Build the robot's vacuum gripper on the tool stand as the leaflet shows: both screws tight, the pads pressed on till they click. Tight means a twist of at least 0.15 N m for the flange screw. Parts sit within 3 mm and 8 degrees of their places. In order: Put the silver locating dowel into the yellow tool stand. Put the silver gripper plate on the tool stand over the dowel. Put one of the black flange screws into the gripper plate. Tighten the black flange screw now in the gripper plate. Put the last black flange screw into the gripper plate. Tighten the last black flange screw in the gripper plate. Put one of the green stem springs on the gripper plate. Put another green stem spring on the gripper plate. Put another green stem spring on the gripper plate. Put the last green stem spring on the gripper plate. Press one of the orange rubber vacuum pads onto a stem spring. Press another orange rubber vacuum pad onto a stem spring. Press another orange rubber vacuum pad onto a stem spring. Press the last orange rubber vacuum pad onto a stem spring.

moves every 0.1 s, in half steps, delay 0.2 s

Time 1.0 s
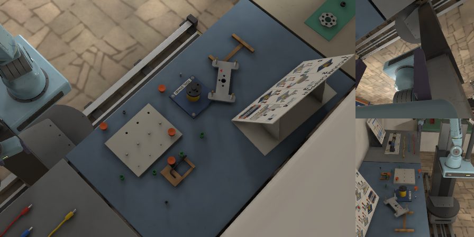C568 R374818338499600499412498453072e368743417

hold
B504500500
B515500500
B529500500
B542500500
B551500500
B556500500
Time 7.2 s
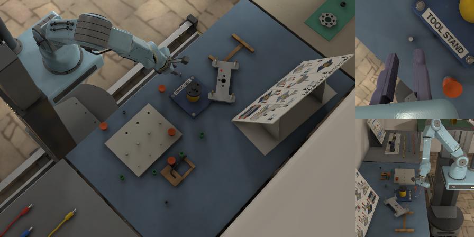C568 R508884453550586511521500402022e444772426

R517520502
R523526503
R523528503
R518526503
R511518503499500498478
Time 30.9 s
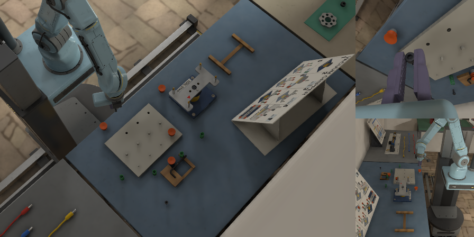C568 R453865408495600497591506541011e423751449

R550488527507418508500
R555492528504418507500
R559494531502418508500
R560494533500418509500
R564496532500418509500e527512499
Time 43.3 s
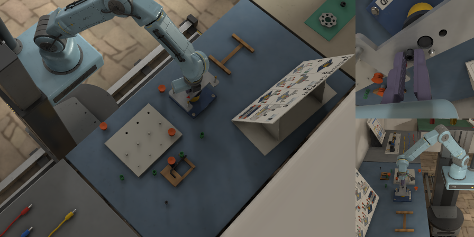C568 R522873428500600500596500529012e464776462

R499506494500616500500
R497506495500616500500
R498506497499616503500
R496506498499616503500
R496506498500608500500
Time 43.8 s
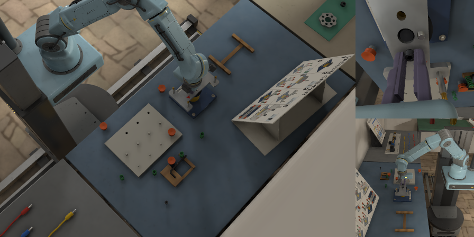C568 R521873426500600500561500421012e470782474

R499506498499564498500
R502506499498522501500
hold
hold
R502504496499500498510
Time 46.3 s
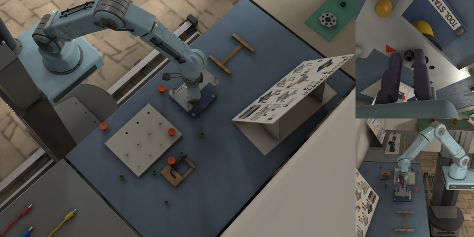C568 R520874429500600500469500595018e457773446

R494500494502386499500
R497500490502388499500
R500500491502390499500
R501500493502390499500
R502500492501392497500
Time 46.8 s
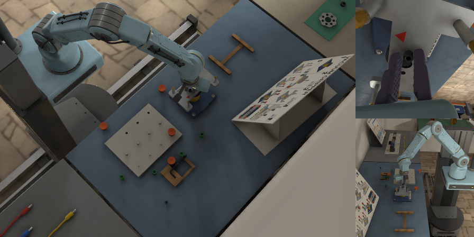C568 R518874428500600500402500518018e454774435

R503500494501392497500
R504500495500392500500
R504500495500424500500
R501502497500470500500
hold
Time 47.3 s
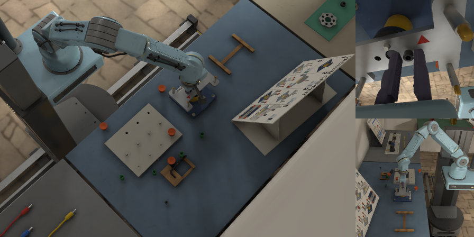C568 R519874426500600500435500424018e451777426

hold
R501500502500502500482
R502500503500508500500
R500500504500546500500
R498500504500588500500
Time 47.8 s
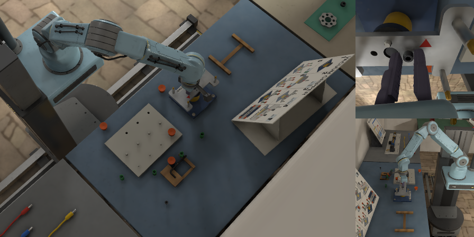C568 R519874426500600500445500416015e451778425

R498500504501604502500
R498500504501608502500e506490527
R499500505498610501500
R499500505498608501500
R500500504499610503500
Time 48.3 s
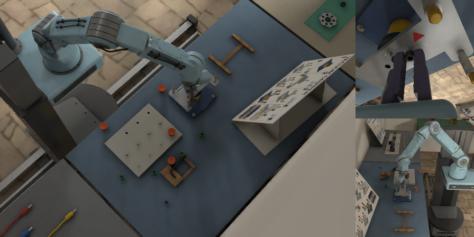C568 R519874427500600501403500477012e453776431

R503500505499612503500
R503500505499612503500
R505500504499614503500
R504500502499612503500
R505500501499612503500
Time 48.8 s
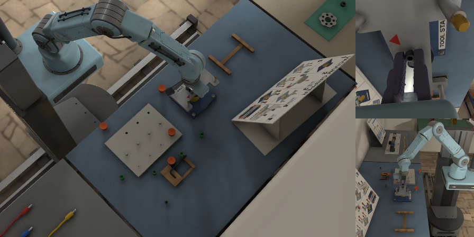C568 R519874428500600501433500574012e456773442

R504502500499614503500
R506502499499614503500e516506532
R505502497499614503500
R505502497498612501500
R504502495498612501500
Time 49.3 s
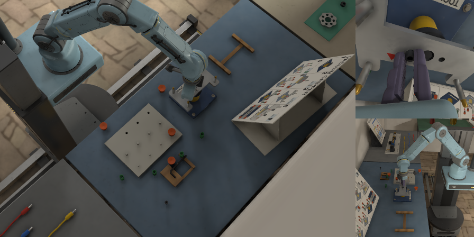C568 R521874429500600500535500594012e460774452

R504502495501616502500
R501502495501616502500
R501502495498614501500
R501502493499614503500
R499502494501614502500
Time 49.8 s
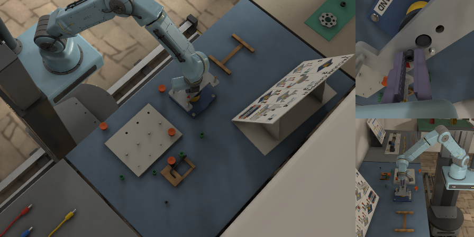C568 R522874427500600500600500502012e466777465

R497502495500614500500
R497502495498614501500
R495502496498614501500
R496502498500612500500e515522535
R499502498500580500500
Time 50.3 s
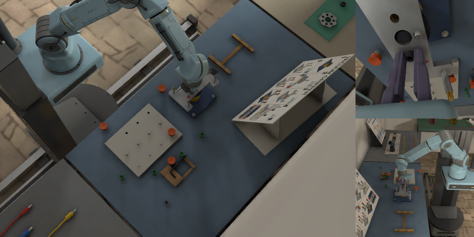C568 R521874426499600500558501418012e470782474

R499502498500532500500
R502502499
hold
R502502499500500500510
R501502497500500500506
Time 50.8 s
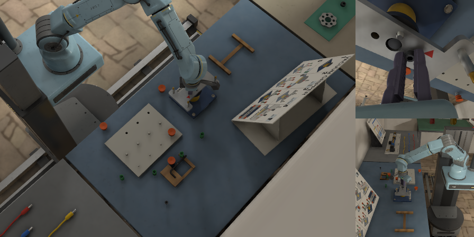C568 R520874426500600500503500400012e472785479

R501502497500496500500
R503500498499464498500
R504500500499418498500
R505498501500392500500
R506500503500386500500
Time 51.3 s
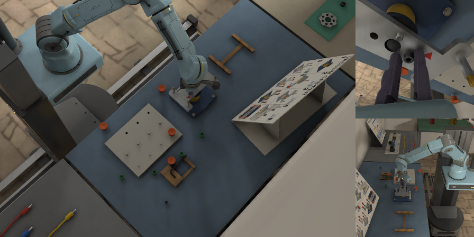C568 R521874425500600500523500403018e471783476

R506500506502386499500
R504500507502386499500
R502498508500386500500
R500498509499386498500
R499500507501386497500
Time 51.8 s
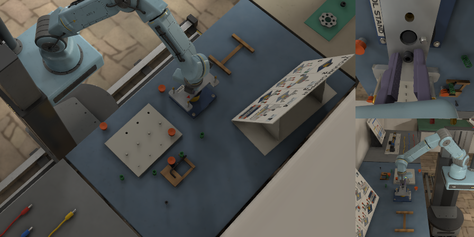C568 R522874426500600500593500464018e467779467

R497500506500386500500
R495500507500388500500
R495500507500386500500
R493500504502386499500
R492500502502386499500
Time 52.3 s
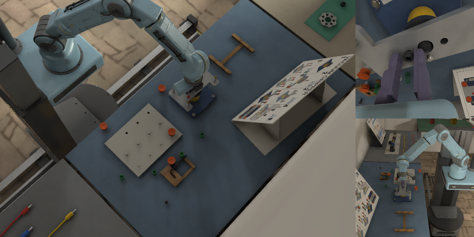C568 R522874429500600500575500566018e463775457

R491500500499386498500
R493500499499386498500e480496456
R493498499502386499500
R493498495502386499500
R495500496502386499500
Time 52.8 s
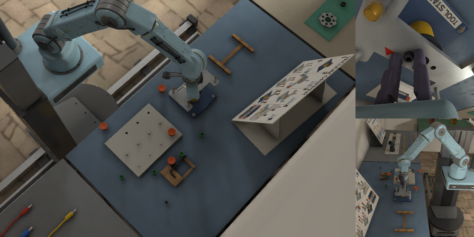C568 R520874429500600500476500597018e458773447

R496502493502388499500
R495500491501390497500
R496500493501390497500
R501500493500392500500
R503500494500392500500
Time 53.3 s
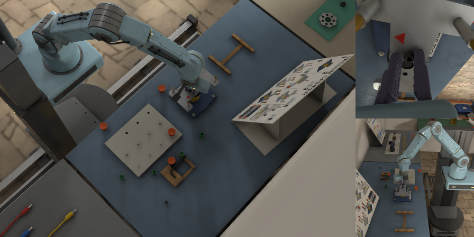C568 R518874428500600500403500524018e454774435

R503500494502392499500
R503500494502392499500
R504500495502412499500
R501500497502454499500
hold
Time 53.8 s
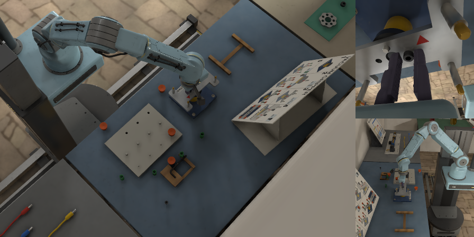C568 R519874426500600500430500429018e451778426

hold
hold
R501500502500502500482
R502500503498508501500
R500500504498546501500
R497500502500588500500
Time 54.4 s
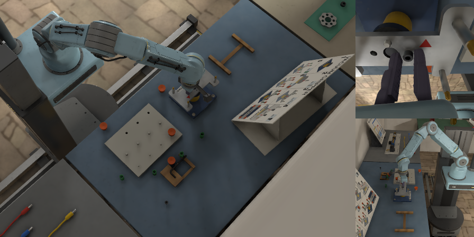C568 R519874426500600501445500416015e451779424

R498500504500606500500
R498500504498610501500
R498500504499610503500e509490532
R500502504499610503500
R500502504499610503500
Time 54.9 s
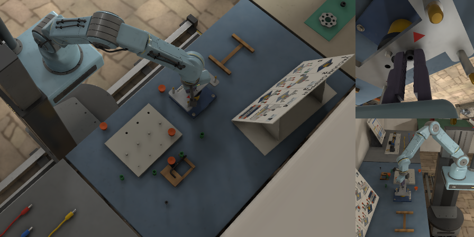C568 R519874427500600501401500487011e453775433

R502502503499612503500
R502502503498614504500
R504502502498616504500
R504502502499614503500
R505502501499614503500
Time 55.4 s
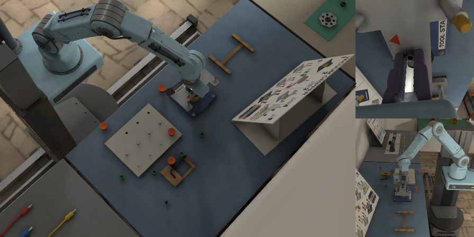C568 R520874429500600500440500580011e457773444

R504502500499614503500
R504502500499614503500e515504531
R503502498499616503500
R503502498501614502500
R502502496501612502500
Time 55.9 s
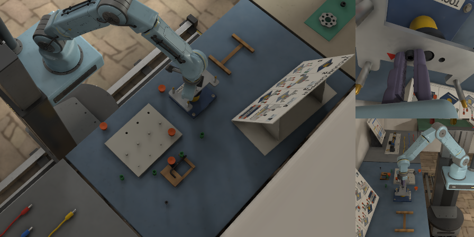C568 R521874429500600500534500594011e460774452

R502502496499614503500
R502502496499612503500
R501502495501612502500
R500502496500616500500
R500502496498614501500
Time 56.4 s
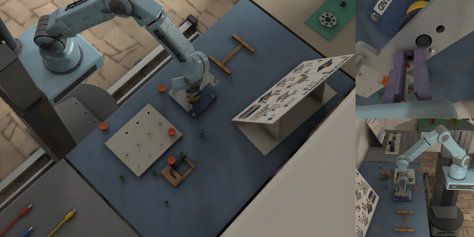C568 R522874427500600500599500514011e465776462

R500502496499614503500
R498502497500612500500
R498502497500614500500
R496502498500614500500
R499502498500580500500
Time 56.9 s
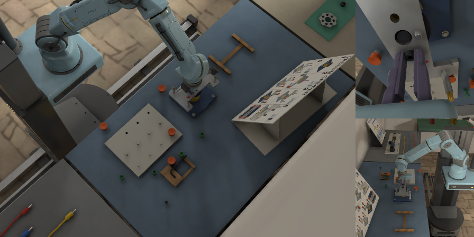C568 R521874426499600500558501419011e469781473

R501502497500534500500
hold
hold
R502502496499498498510
R504502495499490498506
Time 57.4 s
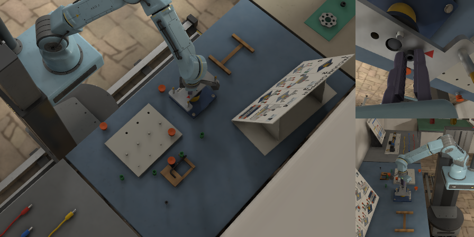C568 R520874426499600501503501400011e472785479

R507502496500450500500
R504500500500408500500
R504500502499390498500
R506500506499386498500
R506500506500386500500
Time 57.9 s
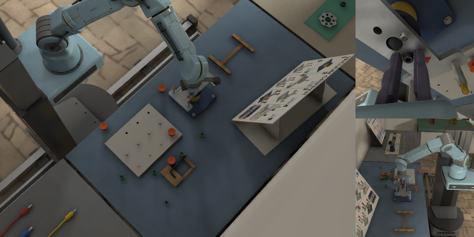C568 R521874425500600500538500408017e471783475

R504498507502386499500e480480454
R502500508502388499500e481482455
R499500507500386500500e482484460
R498500508500386500500
R498498508502386499500
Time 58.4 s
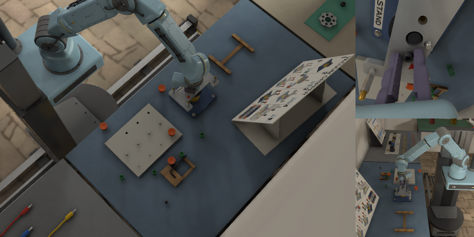C568 R522874427500600500600500492017e466777464

R497498506501386497500
R494502506499386498500
R493500504500384500500
R492498502502386499500
R491500500501386497500
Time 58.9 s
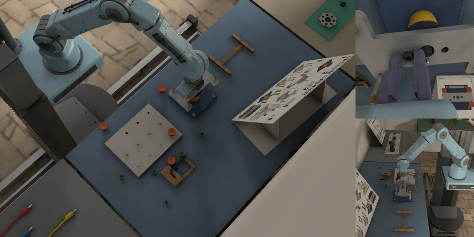C568 R521874429500600500544500590017e460774452

R491500500499386498500
R492500498500386500500
R494500494502388499500
R494500494502388499500
R496500493502386499500
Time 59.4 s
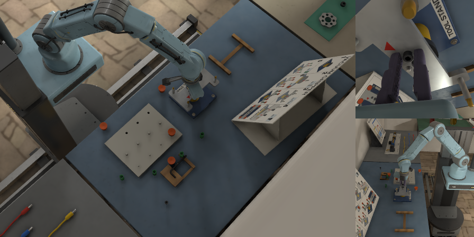C568 R519874429500600500441500581017e456773441

R496500493501388497500
R498500492501390497500
R501500493500390500500
R503500494500392500500
R503500494502392499500
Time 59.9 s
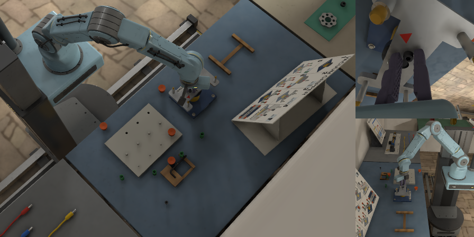C568 R518874427500600500401500486017e453775431

R503500494502394499500
R504500495502426499500
R502500499500468500500
hold
hold
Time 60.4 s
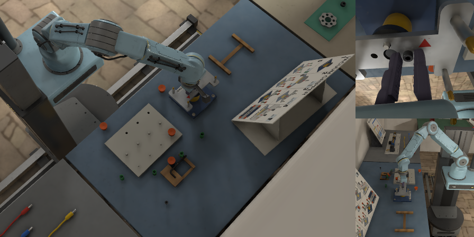C568 R519874426500600500443500418017e451778425

R501500502500502500483
R502500503500508500500
R499500503500546500500e501498506
R498502504500588500500
R498502504500608500500
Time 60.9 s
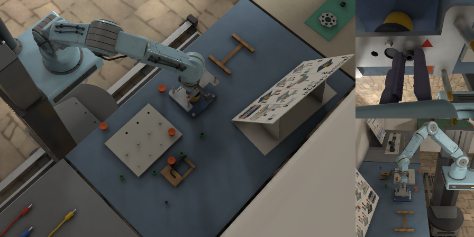C568 R519874426500600500444500417013e451778425

R499502505498608501500
R500502504499608503500
R500502504499608503500
R500502504498610501500
R502502503498612501500
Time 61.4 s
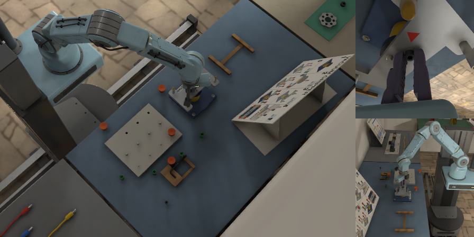C568 R519874427500600500400500497012e453775433

R502502503499614503500
R504502502499614503500
R504502502499614503500
R505502501499614503500
R504502500499616503500e516504532
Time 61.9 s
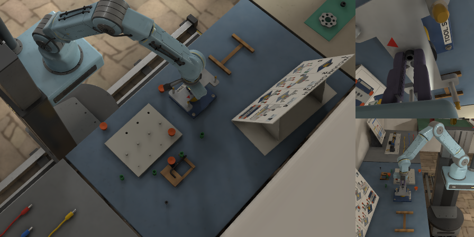C568 R520874429501600500459500591012e457773446

R504502500499612503500
R503502498499614503500
R503502498501614502500
R502502496501614502500
R502502496499612503500
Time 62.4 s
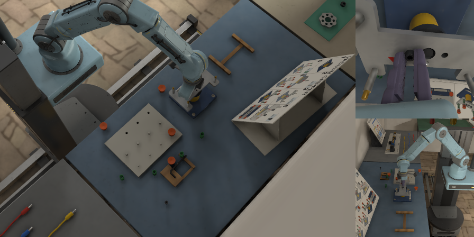C568 R521874428500600500553500585012e461774453

R501504495499614503500
R501504495501614502500
R500504496501614502500
R499504494501614502500
R498504497500612500500
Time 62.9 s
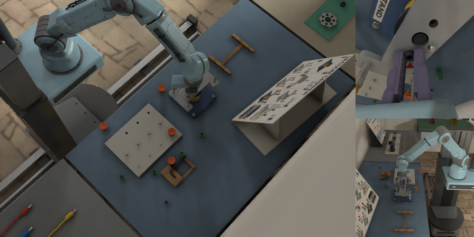C568 R522874427500600500600500492012e466777464

R498504497498614501500
R496504498499614503500
R496504498500610500500
R499502498500578500500
R502502499500532500500
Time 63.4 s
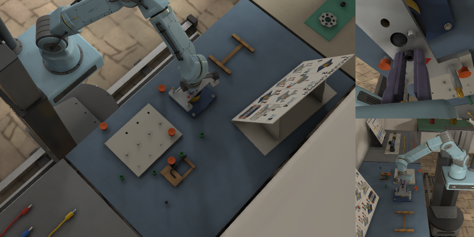C568 R521874426499600500538501407012e470783475

hold
hold
R502502496499498498510
R502502496499492498505
R505502497500452500500e492486474
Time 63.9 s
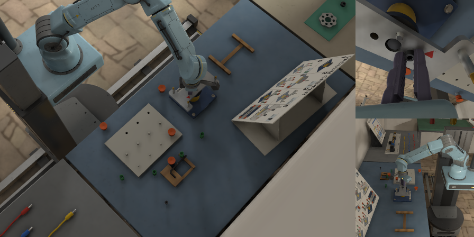C568 R520874426499600501503501400012e472785479

R507500501500406500500
R506500503500388500500
R506500506502388499500
R506500506502388499500
R503500505499386498500
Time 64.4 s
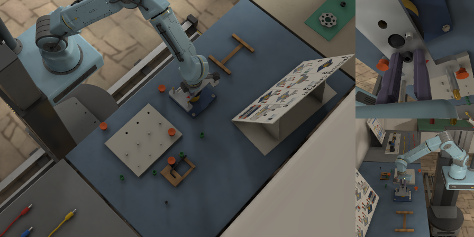C568 R522875426499600500558500419017e470782472

R500500509499386498500
R500498509502386499500
R499500507500386500500
R497500506500386500500
R494500506502386499500
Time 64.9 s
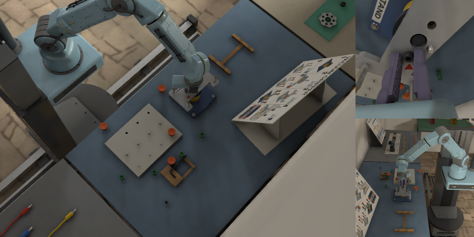C568 R522875428500600500599500514017e465777462

R493500504502388499500
R493500504499386498500
R493498504499386498500
R492500502502388499500
R491500500502388499500
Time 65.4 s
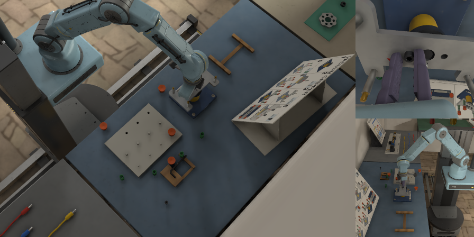C568 R521875429500600500533500594017e461774452

R492500498500384500500e480500454
R493500495499386498500
R494500494502386499500
R496500493502388499500
R498500492502388499500
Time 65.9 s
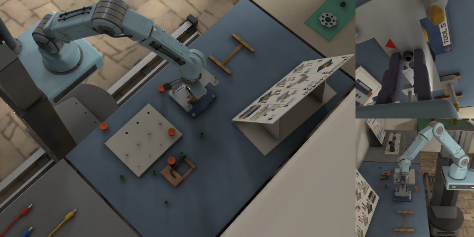C568 R519875429500600500424500566017e455774438

R498500492502392499500
R501500493501392497500
R502500492501392497500
R503500494500392500500
R506500494500392500500
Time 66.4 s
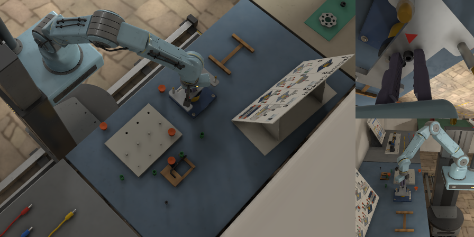C568 R518875427500600500403500476017e452776430

R505500497502426499500
R501500497502468499500
hold
hold
R501500502500502500483
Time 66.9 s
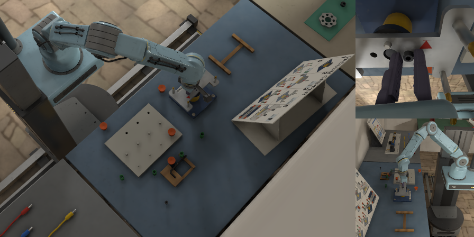C568 R519874425500600500446500416017e451779424

R502500503500508500500
R500500504500546500500
R498500504499588503500
R496502505499604503500
R496502505498610501500
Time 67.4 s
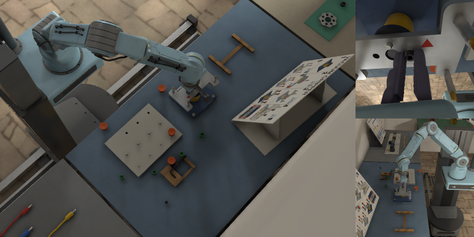C568 R519874426500600500433501425012e451778425

R499502505498610501500
R499502505499608503500e510492529
R500502504499612503500
R501502506499614503500
R503502505499614503500
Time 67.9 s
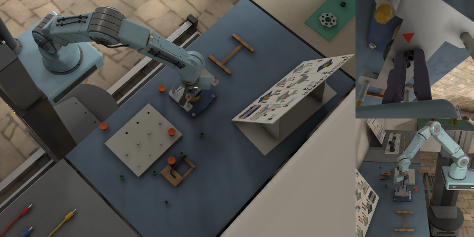C568 R519874428500600500402500517011e454775434

R505502504499612503500
R504502502499612503500
R505502501499614503500
R505502501499614503500
R506502499499614503500
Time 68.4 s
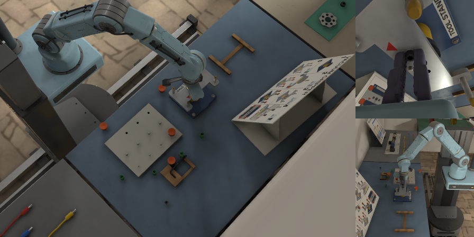C568 R520874429500600500480500598011e458774447

R506502499499614503500
R505502497500616500500
R504502495500614500500
R503502494499614503500
R503502494499616503500e516512532
